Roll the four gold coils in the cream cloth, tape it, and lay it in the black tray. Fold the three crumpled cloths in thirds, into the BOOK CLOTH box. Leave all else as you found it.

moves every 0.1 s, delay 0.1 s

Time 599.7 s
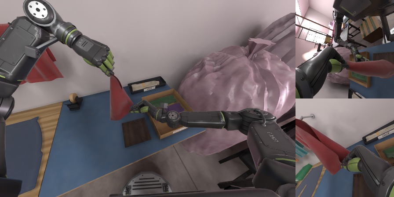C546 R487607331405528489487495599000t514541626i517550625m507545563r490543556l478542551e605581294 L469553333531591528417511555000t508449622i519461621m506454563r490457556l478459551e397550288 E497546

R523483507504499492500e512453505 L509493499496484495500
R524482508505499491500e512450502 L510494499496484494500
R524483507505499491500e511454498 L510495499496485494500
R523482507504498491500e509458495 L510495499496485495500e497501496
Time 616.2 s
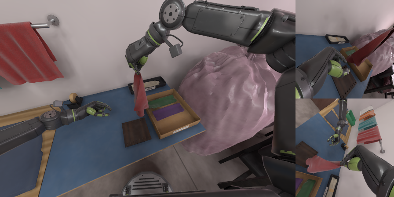C546 R496556343492593536403501476000t511549623i522545624m506545562r490543556l478542551e588518301 L452606327592537493495495400009t515470625i516436625m506457574r490460566l478461560e374566242 E497546

R501499499 L501499499
hold
hold
hold
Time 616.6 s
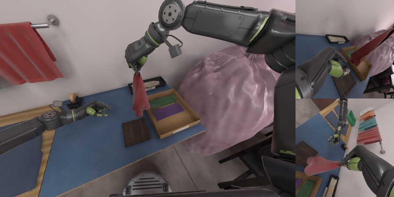C546 R495556343492593536403501476000t511549623i522545624m506545562r490543556l478542551e588518301 L452606327593537493495495400009t515470625i516436625m506457574r490460566l478461560e374567242 E497546

R502499499
R503499499 L503499499
R504499499
hold
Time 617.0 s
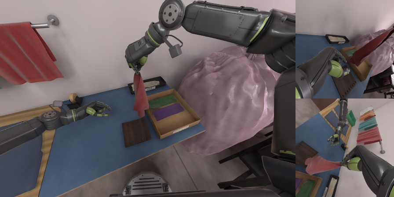C546 R496556343492593536403501476000t511549623i522545624m506545562r490543556l478542551e588518301 L453606327593537493495494400009t515470625i516436625m506457574r490460566l478461560e374567242 E497546

hold
hold
hold
hold
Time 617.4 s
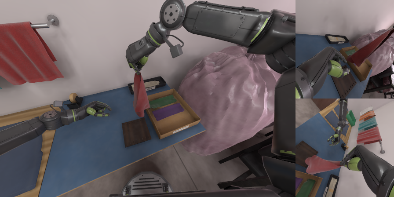C546 R496556343492593536403501476000t511549623i522545624m506545562r490543556l478542551e588518301 L453606327593537493495494400009t515470625i516436625m506457574r490460566l478461560e374567242 E497546

hold
hold
hold
hold
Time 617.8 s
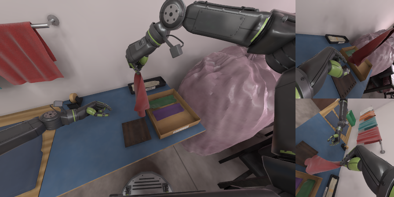C546 R496556343492593536403501476000t511549623i522545624m506545562r490543556l478542551e588518301 L453606327593537493495494400009t515470625i516436625m506457574r490460566l478461560e374567242 E497546

hold
hold
hold
hold
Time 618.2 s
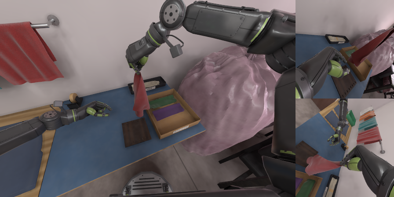C546 R496556343492593536403501476000t511549623i522545624m506545562r490543556l478542551e588518301 L453606327593537493495494400009t515470625i516436625m506457574r490460566l478461560e374567242 E497546

hold
hold
hold
hold
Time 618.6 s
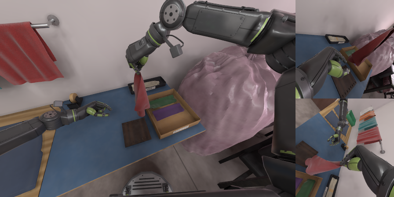C546 R496556343492593536403501476000t511549623i522545624m506545562r490543556l478542551e588518301 L453606327593537493495494400009t515470625i516436625m506457574r490460566l478461560e374567242 E497546

hold
hold
hold
hold
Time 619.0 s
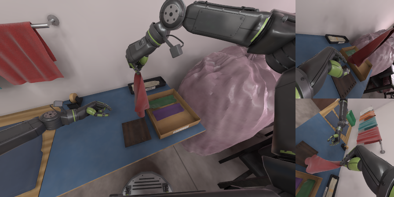C546 R496556343492593536403501476000t511549623i522545624m506545562r490543556l478542551e588518301 L453606327593537493495494400009t515470625i516436625m506457574r490460566l478461560e374567242 E497546

hold
hold
hold
hold
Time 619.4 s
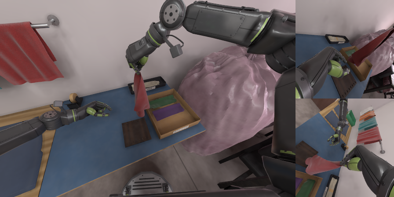C546 R496556343492593536403501476000t511549623i522545624m506545562r490543556l478542551e588518301 L453606327593537493495494400009t515470625i516436625m506457574r490460566l478461560e374567242 E497546

hold
hold
hold
hold
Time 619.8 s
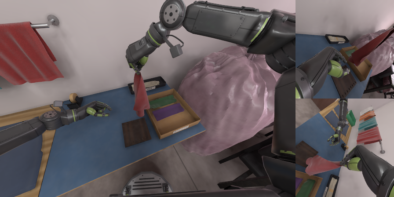C546 R496556343492593536403501476000t511549623i522545624m506545562r490543556l478542551e588518301 L453606327593537493495494400009t515470625i516436625m506457574r490460566l478461560e374567242 E497546

hold
hold
hold
hold
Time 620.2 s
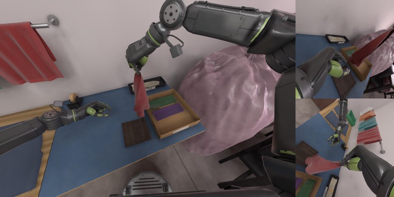C546 R496556343492593536403501476000t511549623i522545624m506545562r490543556l478542551e588518301 L453606327593537493495494400009t515470625i516436625m506457574r490460566l478461560e374567242 E497546

hold
hold
hold
hold
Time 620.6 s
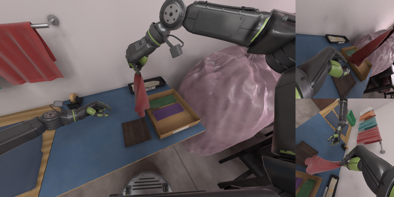C546 R496556343492593536403501476000t511549623i522545624m506545562r490543556l478542551e588518301 L453606327593537493495494400009t515470625i516436625m506457574r490460566l478461560e374567242 E497546

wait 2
Lt500502501i500497501m500500502
Lt500512502i500486502m499500513
Lt500527501i504471501m498485536
Lt501534499i504470500m499453547
Lt501530496i507473497m499440534
Lm502458514
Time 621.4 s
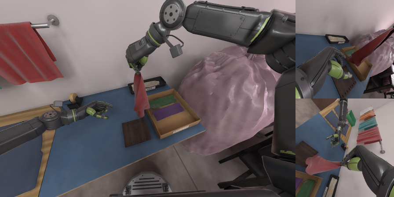C546 R496556343492593536403501476000t511549623i522545624m506545562r490543556l478542551e588518301 L453606327593537493495494400054t515495627i518409627m504442612r490460566l478461560e374567242 E497546

Lt500507498i504493498m502477501
hold
hold
L502499499t500492501i500504501m500504499e501504500
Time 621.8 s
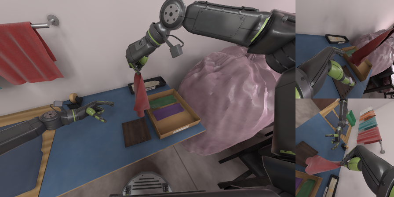C546 R496556343492593536403501476000t511549623i522545624m506545562r490543556l478542551e588518301 L453606327593537493495494400096t515512623i524395624m506395626r490460566l478461560e374567242 E497546

L503499500t500489501i500512501m500512499e502507501
L505499500499500499500t500485501i500513501m500512500e502506503
L506498500t500487500i500511499m500513500e502505504
L508498501499500499500t500487500i500510500m500513501
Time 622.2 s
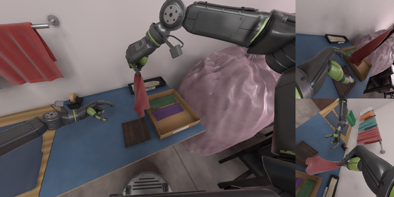C546 R496556343492593536403501476000t511549623i522545624m506545562r490543556l478542551e588518301 L454607327593537493495494400081t515501624i524406626m506404625r490460566l478461560e374569242 E497546

L509498502498500498500t500487500i500511500m500512500
L510499502498500498500t500487500i500513500m500512500
L511499502498500498500t500489500i500511500m500512500
L511498502497500498500t500491500i500512500m500512500
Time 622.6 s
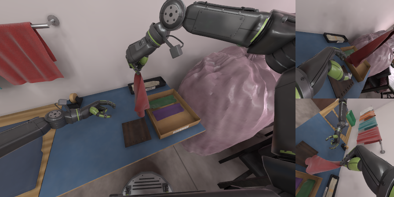C546 R496556343492593536403501476000t511549623i522545624m506545562r490543556l478542551e588518301 L457606328594534492494492401050t515485624i524420626m506420625r490460566l478461560e375570244 E497546

L511498503497500498500t500491500i500512500m500512500
L511498503498500498500t500492500i500506500m500506500
L511499502498500499500t500497500i500505500m500504500
L511499502498500499500i500502500
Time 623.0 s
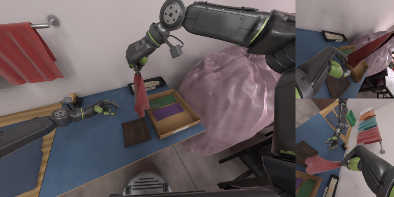C546 R496556343492593536403501476000t511549623i522545624m506545562r490543556l478542551e588518300 L461606330595530490494488401025t515474625i524433626m506434626r490460566l478461560e376572247 E497546

L511499502498500498500t500496499i500505499m500504499r500500499l501500499
L511499502497499498500t500498500i500501500m500501500r499500500l501500500
L511498502497499498500i500499500r499500500
L511498502498500498500r500500501
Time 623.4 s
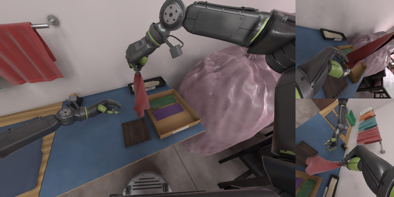C546 R496556343492593536403501476000t511549623i522545624m506545562r490543556l478542551e588518300 L466606331596528490494484401019t515470624i524437625m506437625r490460566l479461559e377573251 E497546

L511499502498500498500i500499500m500499500
L511499502498500498500
L511498503498500499500
L511498503497500499500
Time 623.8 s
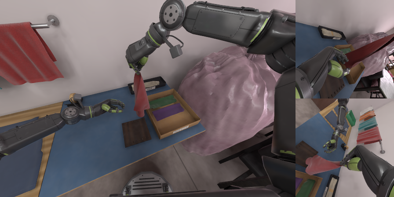C546 R496556343492593536403501476000t511549623i522545624m506545562r490543556l478542551e588518300 L470606332596524489493481402021t515471625i524435625m506435625r490460566l479461560e378575254 E497546

L511498502497500498500
L510499501498500498500
L510499502498500498500
L509499502
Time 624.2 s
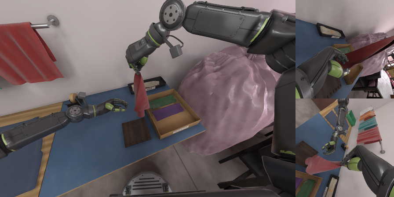C546 R496556343492593536403501476000t511549623i522545624m506545562r490543556l478542551e588518300 L474605334597521488493477403021t515471625i524435625m506435625r490460566l479461560e380575257 E497546

L507499501499500499500
L505499500
hold
hold
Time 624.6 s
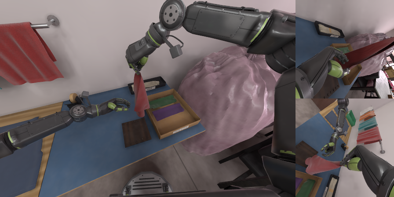C546 R496556343492593536403501476000t511549623i522545624m506545562r490543556l478542551e588518300 L477605334597519487492475403021t515471625i524435625m506435625r490460566l479461560e381576260 E497546

hold
L504499499499500500500
L507500498
L510500497
L512501496
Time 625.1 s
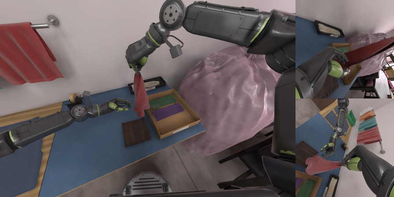C546 R496556343492593536403501476000t511549623i522545624m506545562r490543556l478542551e588518300 L478605334597519487492475404021t515471625i524435625m506435625r490460566l479461560e381576261 E497546

L513501497
L514502497
L513502497500499500500
L512501497
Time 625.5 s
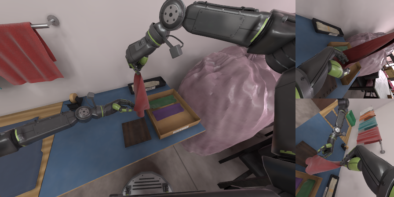C546 R496556343492593536403501476000t511549623i522545624m506545562r490543556l478542551e588518300 L483607333597519487492474404021t515471625i524435625m506435625r490460566l479461560e383576264 E497546

L511501497
L509500497
hold
hold
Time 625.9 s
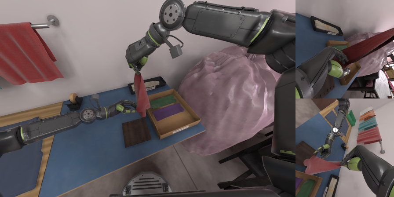C546 R496556343492593536403501476000t511549623i522545624m506545562r490543556l478542551e588518300 L488607333598519488493475404021t515471625i524435625m506435625r490460566l479461560e384575267 E497546

hold
hold
hold
hold
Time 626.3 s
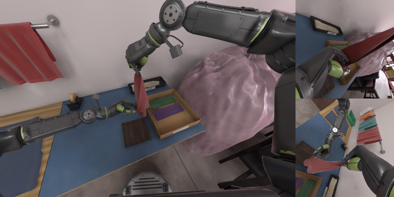C546 R496556343492593536403501476000t511549623i522545624m506545562r490543556l478542551e588518300 L488607332597519488493475404021t515471625i524435625m506435625r490460566l479461560e384574267 E497546

hold
hold
hold
hold
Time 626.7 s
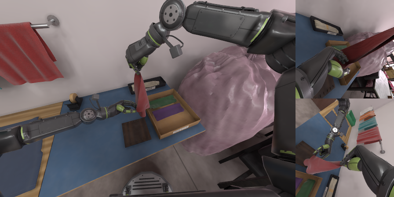C546 R496556343492593536403501476000t511549623i522545624m506545562r490543556l478542551e588518300 L488607333597519488493475404021t515471625i524435625m506435625r490460566l479461560e384574267 E497546

hold
hold
hold
hold
